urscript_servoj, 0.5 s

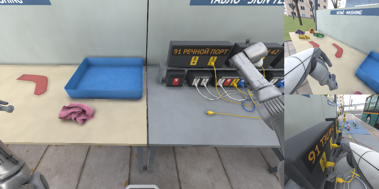R joints 50 49 -24 50 15 -66 112, 818 -674 1006, 61 -2 -79, -7 -100 -3, 4, tips 17 35 122, 19 62 123, 7 49 67, -11 46 60. L joints 11 23 44 139 23 -108 56, 446 560 1046, 58 -28 -77, -43 -90 0, 15, tips 16 -28 122, 18 -73 124, 7 -47 80, -11 -44 71. Torso joints 735. Base. Head 0 46. Camera 135 0 1435, 69 0 -72, 0 -100 0
servoj([0.8809, 0.8495, -0.4252, 0.8758, 0.2612, -1.1589, 1.9598]) # right
rq_move(245) # right
set_thumb([0.017, 0.035, 0.122]) # right
set_index([0.019, 0.062, 0.123]) # right
set_middle([0.007, 0.049, 0.067]) # right
set_ring([-0.011, 0.046, 0.060]) # right
servoj([0.1920, 0.3988, 0.7749, 2.4173, 0.4013, -1.8898, 0.9760]) # left
rq_move(217) # left
set_thumb([0.016, -0.028, 0.122]) # left
set_index([0.018, -0.073, 0.124]) # left
set_middle([0.007, -0.047, 0.080]) # left
set_ring([-0.011, -0.044, 0.071]) # left
set_torso([0.735])
set_base([0.000, 0.000, 0.0000])
set_head([-0.0010, 0.8009])

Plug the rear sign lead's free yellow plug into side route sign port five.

servoj([0.9713, 0.8000, -0.4692, 0.7018, 0.2616, -1.0801, 1.9410]) # right
rq_move(255) # right
set_thumb([0.020, 0.067, 0.106]) # right
set_index([0.026, 0.032, 0.102]) # right
set_middle([0.007, 0.048, 0.068]) # right
set_ring([-0.011, 0.047, 0.060]) # right
servoj([0.1938, 0.3987, 0.7680, 2.4124, 0.3950, -1.8871, 0.9765]) # left
set_middle([0.007, -0.047, 0.079]) # left
set_ring([-0.011, -0.044, 0.070]) # left
set_base([0.000, 0.000, -0.0008])
